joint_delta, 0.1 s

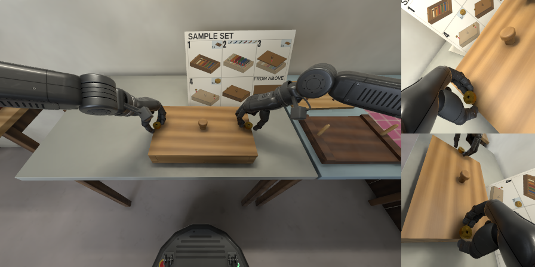R joints 115 56 -109 107 109 -46 -21, 496 -171 76, -1 0 -100, 44 90 0, 32, tips 15 23 125, 24 70 125, 7 70 125, -10 40 66, -22 39 59. L joints 140 42 -141 120 71 -32 60, 496 155 75, -1 0 -100, -89 45 1, 32, tips 15 -23 124, 23 -70 125, 6 -70 125, -10 -41 66, -22 -40 59. Torso joints 179. Base. Head 0 43. Camera 158 -1 472, 60 0 -80, 0 -100 0

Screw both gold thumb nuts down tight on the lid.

R414466603402621364208501t500500500i500500500r500500500l500500500 L419501622527404274765499t500501500i500501500m500500500r500500500l501501501 B500500500 E499500
